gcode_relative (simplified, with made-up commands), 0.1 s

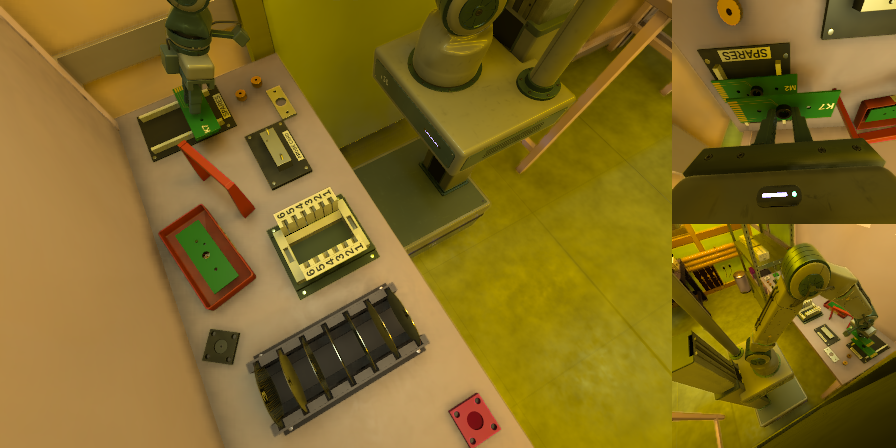R 597 -132 944, 40 -1 -92, -2 100 -2, 21. Base. Camera 546 428 1440, -15 -35 -93, -88 47 -4

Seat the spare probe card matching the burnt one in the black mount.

G91 G1 X-15.6 Y14.7 Z-0.3 A0.0 B0.0 C0.0 S0.0
